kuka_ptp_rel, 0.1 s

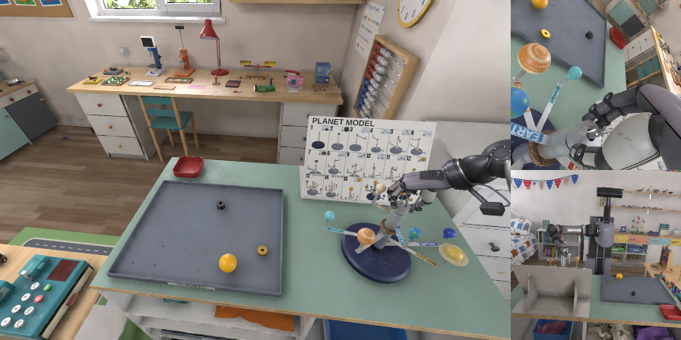R joints 112 90 79 84 -61 -80 -56, 435 -417 1016, 0 0 -100, 64 77 0, 22, tips 13 22 104, 20 56 105, 5 57 105, -9 35 47. Torso joints 757. Base. Head -8 41. Camera 134 -15 1438, 75 -10 -66, -14 -99 0

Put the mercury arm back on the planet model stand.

PTP_REL {A1 0.00, A2 -0.01, A3 -0.02, A4 -0.05, A5 0.02, A6 -0.01, A7 -0.03}
GRIP(7.4)
SET_index({index_x -0.3, index_y -1.5, index_z -0.9})
SET_middle({middle_x 0.1, middle_y -1.6, middle_z -0.2})
SET_ring({ring_x 0.0, ring_y 1.3, ring_z -1.3})
